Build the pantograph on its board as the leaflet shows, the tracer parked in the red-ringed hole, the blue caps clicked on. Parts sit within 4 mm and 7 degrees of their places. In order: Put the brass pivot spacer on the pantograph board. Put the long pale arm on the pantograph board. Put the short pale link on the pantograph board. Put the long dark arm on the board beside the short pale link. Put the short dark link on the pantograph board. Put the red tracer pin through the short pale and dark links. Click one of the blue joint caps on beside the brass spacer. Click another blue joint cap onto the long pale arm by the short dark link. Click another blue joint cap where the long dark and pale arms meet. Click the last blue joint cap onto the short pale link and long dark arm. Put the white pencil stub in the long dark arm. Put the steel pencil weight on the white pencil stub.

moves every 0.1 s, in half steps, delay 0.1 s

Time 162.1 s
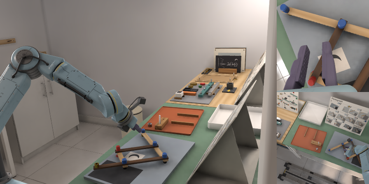C517 R499615495546576547571500430020e404538485

R539496594507500493500e508544539
R540498592507500491500e512544537
R541500594507500491500e514548535
R541504594507500493500e518552532
R542506592507500493500e521556530
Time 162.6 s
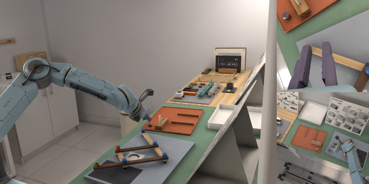C517 R510615521551569551571500430018e406550496

R540510590507500493500e523560528
R540512586505500493500
R534514573504500496500
R526512553504500496500
R516508536
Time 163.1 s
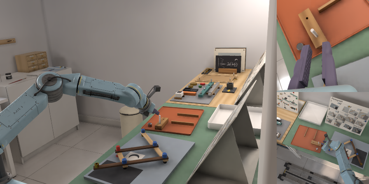C517 R520618544554565554571500430018e413566502

R510506519502500498500
R507502507
R504502504
hold
R500500500
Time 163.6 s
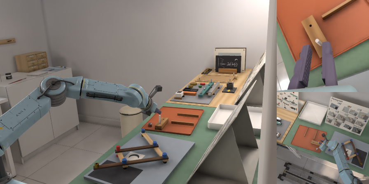C517 R522619548554563555571500430018e415571503

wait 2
R504516514
R509532525502500498500
R511540525
R510534517
R505524511
